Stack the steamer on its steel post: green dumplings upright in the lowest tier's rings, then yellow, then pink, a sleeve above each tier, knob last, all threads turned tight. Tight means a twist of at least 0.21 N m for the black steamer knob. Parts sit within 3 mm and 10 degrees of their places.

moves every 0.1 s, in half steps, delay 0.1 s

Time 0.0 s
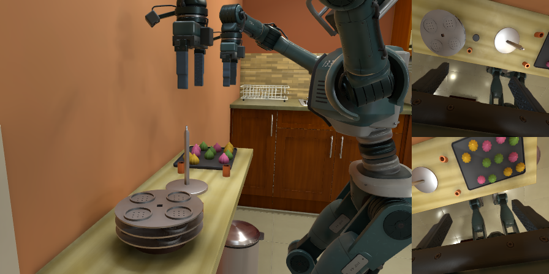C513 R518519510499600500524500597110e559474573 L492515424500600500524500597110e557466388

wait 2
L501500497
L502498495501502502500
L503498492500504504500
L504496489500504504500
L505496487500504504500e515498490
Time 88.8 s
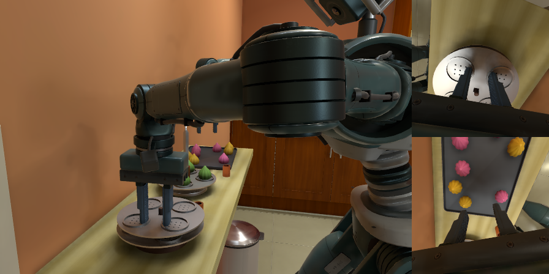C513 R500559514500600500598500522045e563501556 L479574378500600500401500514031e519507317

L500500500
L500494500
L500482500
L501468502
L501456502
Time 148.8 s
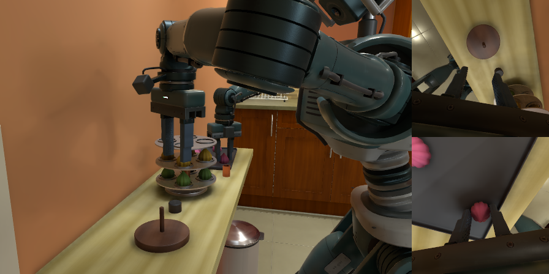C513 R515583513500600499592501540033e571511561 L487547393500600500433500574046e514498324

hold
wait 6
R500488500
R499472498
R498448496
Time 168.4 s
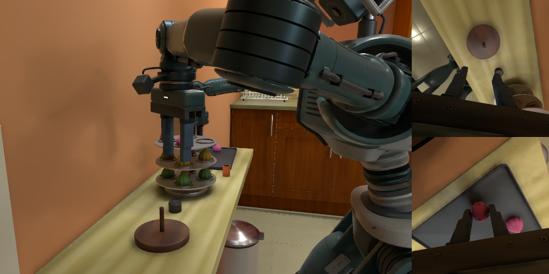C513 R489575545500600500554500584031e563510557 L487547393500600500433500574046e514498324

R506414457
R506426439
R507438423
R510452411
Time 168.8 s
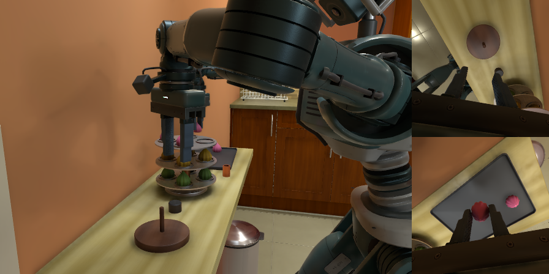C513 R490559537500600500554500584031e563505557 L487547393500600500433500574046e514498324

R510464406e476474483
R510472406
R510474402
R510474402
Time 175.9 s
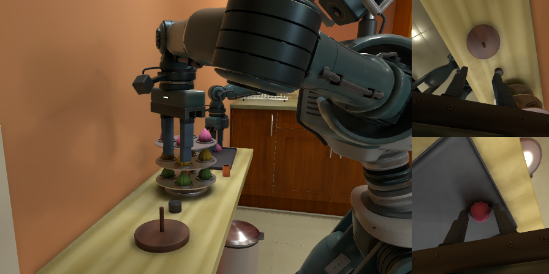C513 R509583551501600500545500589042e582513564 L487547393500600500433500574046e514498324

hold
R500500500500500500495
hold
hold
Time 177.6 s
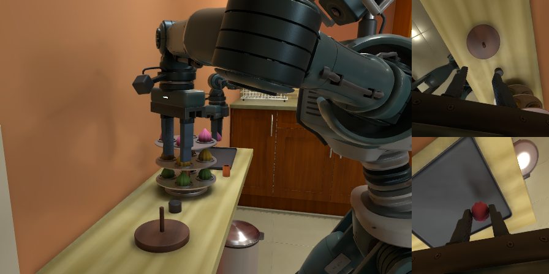C513 R509569549500600500546500589031e583511564 L487547393500600500433500574046e514498324

R483424435500506500500
R477438418499508498500e453470485
R474454410499508498500
R473464404500506500500
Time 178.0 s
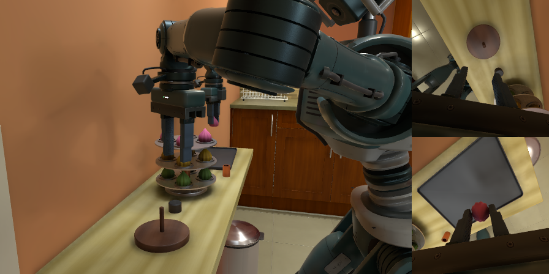C513 R504552531501600500551500586031e573504561 L487547393500600500433500574046e514498324

R474470401500506500500
R474472401500508500500
R472472402500508500500
R472470402500508500500e436472456
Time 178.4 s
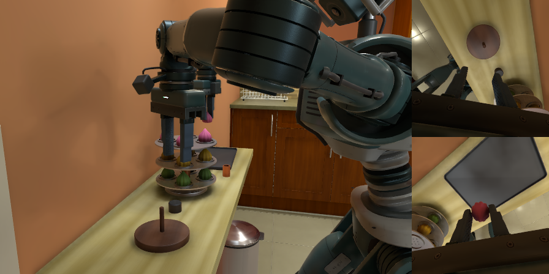C513 R498546509501600500556500583031e558500553 L487547393500600500433500574046e514498324

R474470401500508500500e438470450
R475472403498506501500e440472445
R474472401498506501500
R474472401500506500500
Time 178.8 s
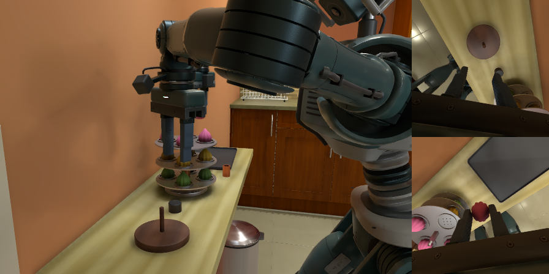C513 R492539487501600500560500580031e544493541 L487547393500600500433500574046e514498324

R475476408500504500500
R478484419
R485496443
R491504469
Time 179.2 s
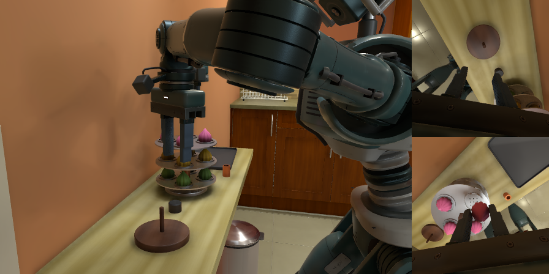C513 R488536469501600500562499579031e534490528 L487547393500600500433500574046e514498324

R497506488
hold
R500500500
hold
R500500500
R498508501
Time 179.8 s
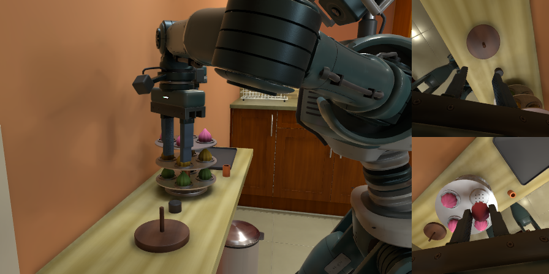C513 R487536468500600500562500579031e533490526 L487547393500600500433500574046e514498324

R497520499
R497536499
R498550501
R499550503
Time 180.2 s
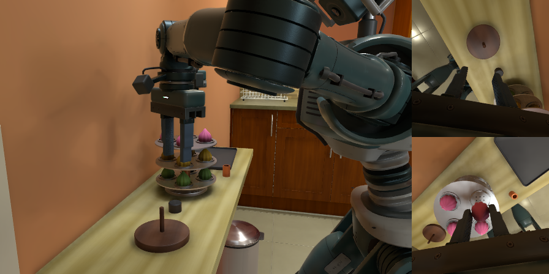C513 R487542467501600500561500579031e533494527 L487547393500600500433500574046e514498324

R500542500
R500528500
R500514500500502500515
hold
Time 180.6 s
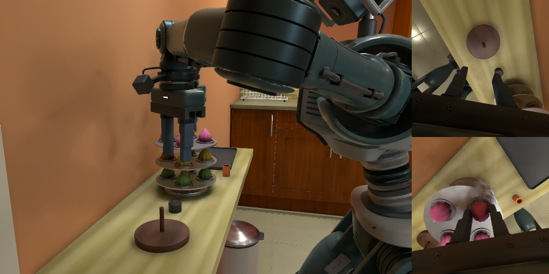C513 R487550468501600500562500579031e532497528 L487547393500600500433500574046e514498324

R500500500500500500500
hold
hold
hold
R499488498
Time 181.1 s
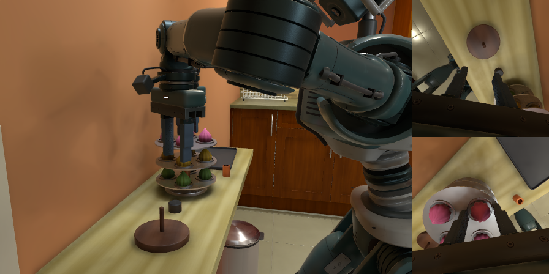C513 R487551468501600500562500578046e532497528 L487547393500600500433500574046e514498324

R502472499500500500492
R513452505e512472505
R527442514e521466516
R553454527
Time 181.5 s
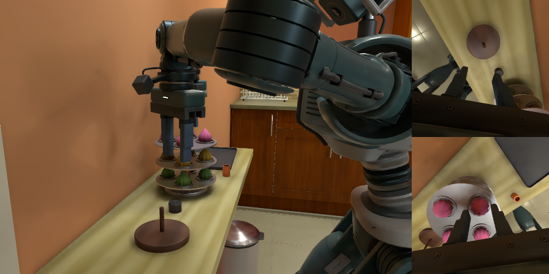C513 R489543468500600500562500578038e535492529 L487547393500600500433500574046e514498324

R578478537500502500500
R586506543
R582532540500504500500
R565564533
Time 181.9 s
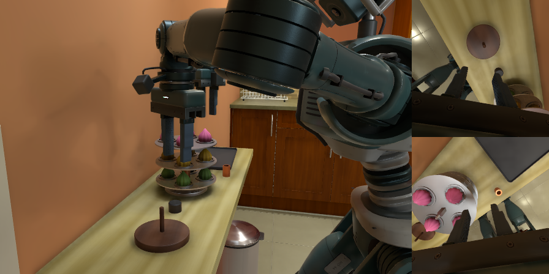C513 R505540477500600499563501578038e546493543 L487547393500600500433500574046e514498324

R545586523501504497500
R529598515501504497500e512538521
R518600509
R510594506500502500500
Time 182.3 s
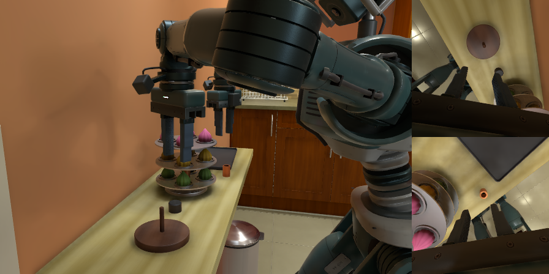C513 R514559481501600500565500576038e549502548 L487547393500600500433500574046e514498324

R505584502500502500500
R503558501
R500534500
R500516500
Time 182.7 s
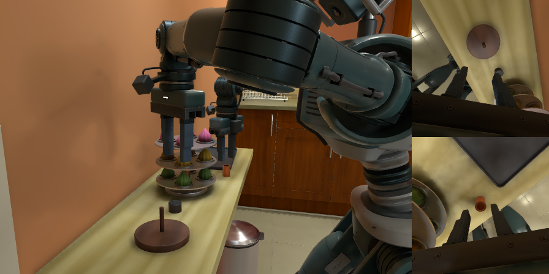C513 R516575482501600499566500575038e549509548 L487547393500600500433500574046e514498324

hold
hold
R500508500
R500518500
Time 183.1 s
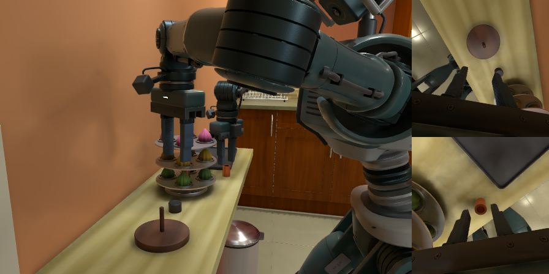C513 R516576481501600499566500575038e549509548 L487547393500600500433500574046e514498324

R502528499
R501532502
R500524500
R500514500
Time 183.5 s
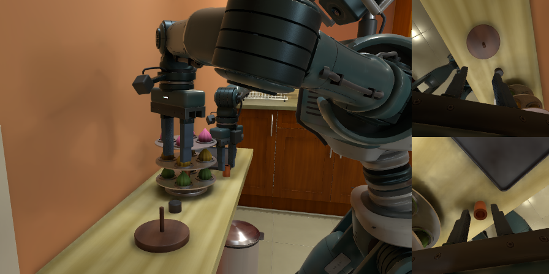C513 R516582482501600499566500575038e548512548 L487547393500600500433500574046e514498324

hold
hold
R500500500500500500481
hold
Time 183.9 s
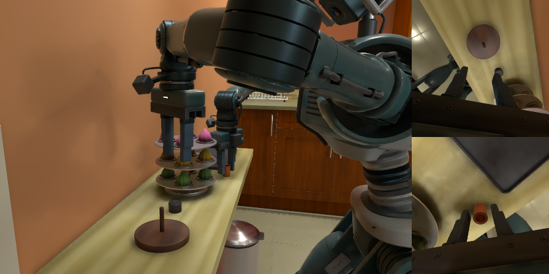C513 R516583481501600499566500575038e548513548 L487547393500600500433500574046e514498324

hold
hold
R500498500
R500490500
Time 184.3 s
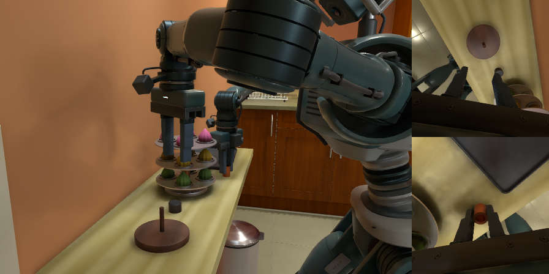C513 R516583481501600499566500575023e548513548 L487547393500600500433500574046e514498324

R500476500500500500496
R499452498e504470503
R496430497e501460497
R492414493e501454497
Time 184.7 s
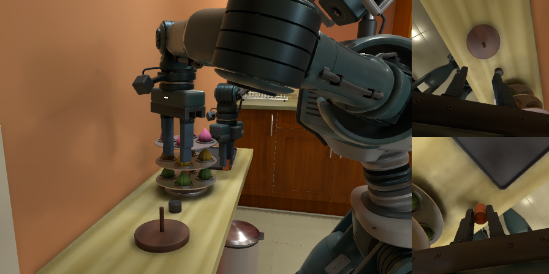C513 R515573481500600499566500575023e549507548 L487547393500600500433500574046e514498324

R488408488
R481408480
R473410473
R464416467
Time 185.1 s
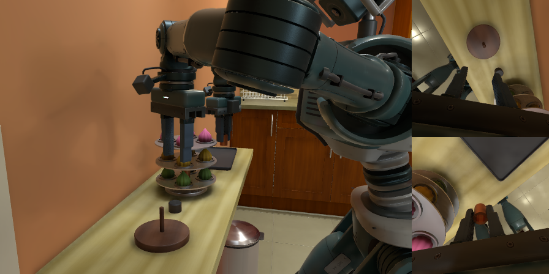C513 R512556478501600500566500575023e547500546 L487547393500600500433500574046e514498324

R456424461
R451430455
R446436449
R442442446498500501500
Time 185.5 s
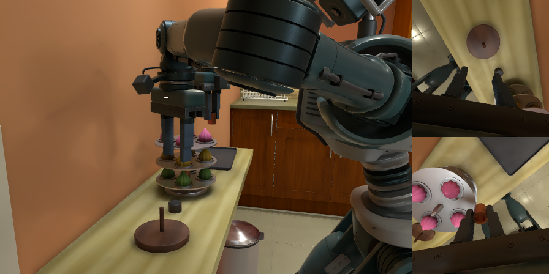C513 R500537467501600500566499575023e538490532 L487547393500600500433500574046e514498324

R440448447e467470432
R444462450
R451480455
R468500471
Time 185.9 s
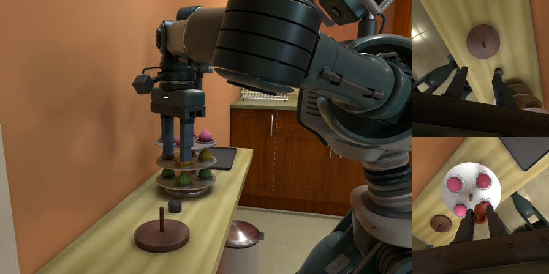C513 R489529457501600500566500575023e532486521 L487547393500600500433500574046e514498324

R486514489
R496514500
R500506500
hold
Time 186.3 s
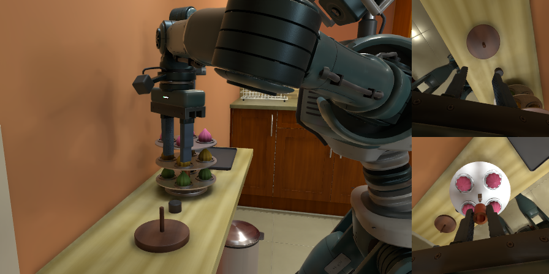C513 R486531455500600499566500575023e529487516 L487547393500600500433500574046e514498324

hold
R500508500
R498518501
R498528501
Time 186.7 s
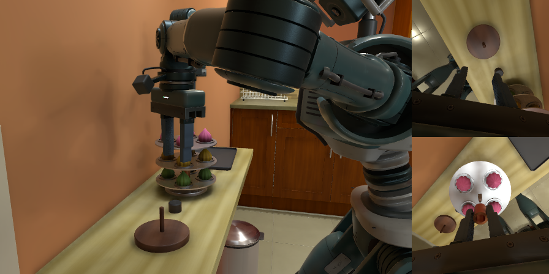C513 R486533455500600499566500575023e529488516 L487547393500600500433500574046e514498324

R500536500
R500532500
R500524500
R500520500
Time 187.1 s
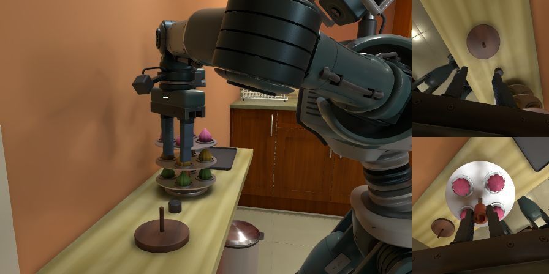C513 R486539455500600499566500575023e528491517 L487547393500600500433500574046e514498324

R500520500
R500520500
R500522500
R500526500
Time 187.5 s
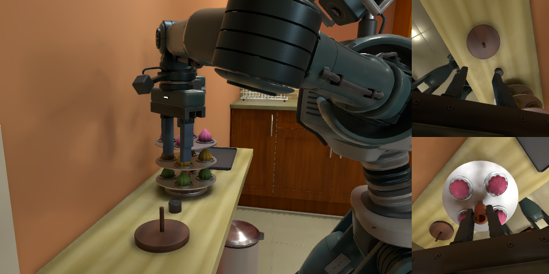C513 R486544455500600499566500575023e528493518 L487547393500600500433500574046e514498324

R500530500
R500526500
R500514500500500500513
R500506500
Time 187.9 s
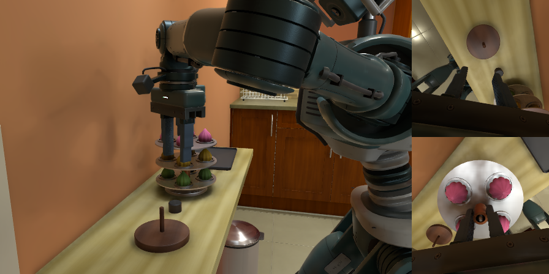C513 R486549455500600499566500575028e527496518 L487547393500600500433500574046e514498324

hold
hold
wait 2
R500488500 L499490507500492500500
R501472502500500500510 L498484514500482500500
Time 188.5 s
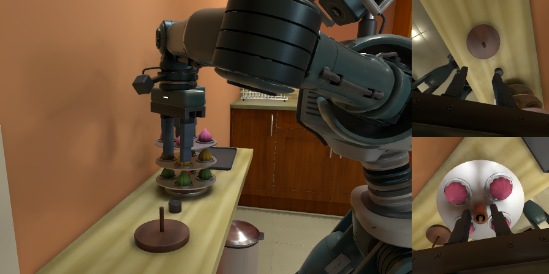C513 R486550455500600499566500575036e528496518 L487547393500600500433500574046e514498324

R504452509 L496494529500474500500
R511440522500502500500 L494510543502468499500
R526450548500506500500e528472540 L492522548502464499500
R539474575500508500500e544482567 L493530546500464500500
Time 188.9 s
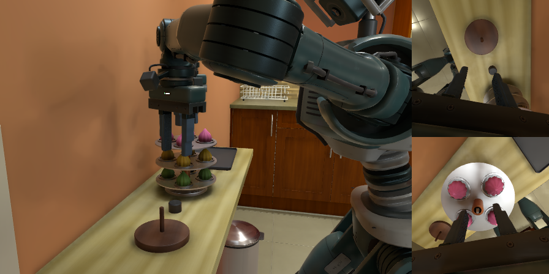C513 R488539458500600499567501574046e531490523 L486547400500600501418500557046e509496331

R545496587500512500500 L494532543500466500500
R547512591501514497500 L493534541502466499500
R545518587501514497500 L493538537502464499500
R545522587502516499500 L494542532500464500500
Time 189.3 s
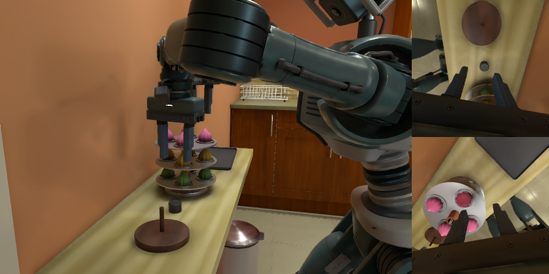C513 R498538478500600499574500568046e544492540 L484555410501600500406500533046e503498338

R546524589500516500500 L496544529500466500500e483506528
R545526587500516500500 L497546526501466502500
R545534583502514499500 L496548520503464501500
R540546576502514499500e574524546 L498552514502464499500
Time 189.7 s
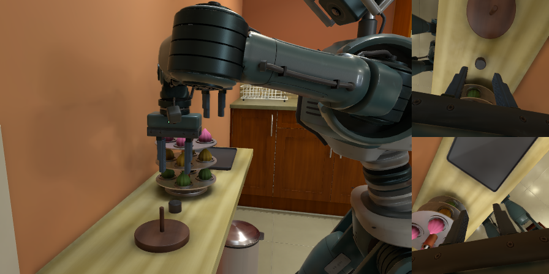C513 R508544497500600499581501558046e560497554 L483565416500600500400500507046e500500344

R530558561500510500500 L498552510500464500500
R521560543500506500500 L500550509500466500500
R511550522 L498542505500472500500
R504532507 L498532501500480500500
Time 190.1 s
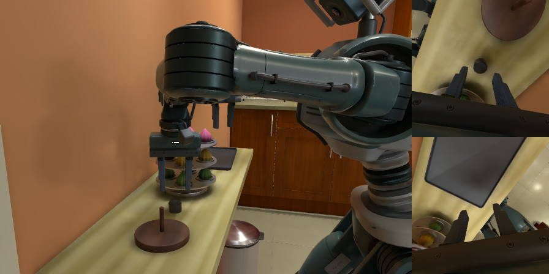C513 R514556509500600499585501553046e570503560 L483576418500600500402500480046e498505347

R500514500 L500516500502490499500
R500504500 L500504500
hold
hold
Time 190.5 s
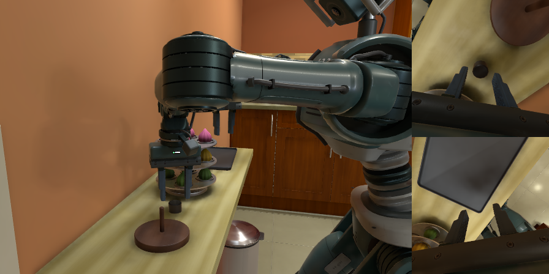C513 R514559509500600499585501553046e570504560 L483579418500600500404500473046e498506347

L500508500
L500516500
L500524500
L500528500
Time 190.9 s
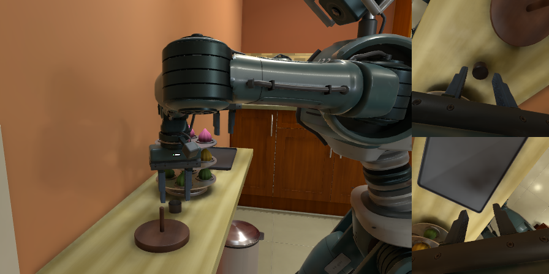C513 R514559509500600499585500553046e570504560 L483581418500600500404500473046e498508347

L500522500
L500512500
L500506500
hold
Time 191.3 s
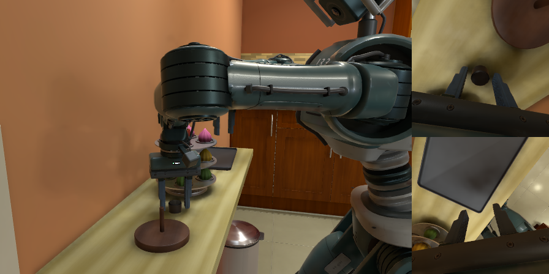C513 R514559509500600499585500553046e570504560 L483585418500600501404500473046e497509347

hold
L500500500498500501480
hold
L500500500500500500500
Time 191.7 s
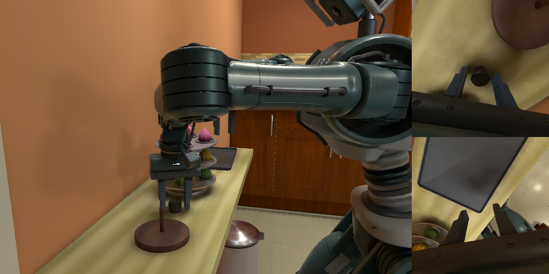C513 R514559509500600499585500553046e570504560 L483586418500600500404500473046e497509348

hold
hold
hold
L500498500500500500494
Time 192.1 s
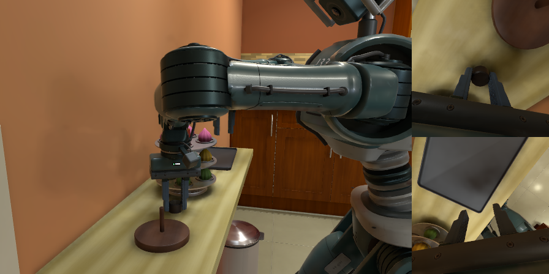C513 R514559509500600499585500553046e570504560 L483586418500600500404500473030e497509348

L500488500
L500474500500498500500
L502448499500494500500e505470496
L504426503500490500500e506458495
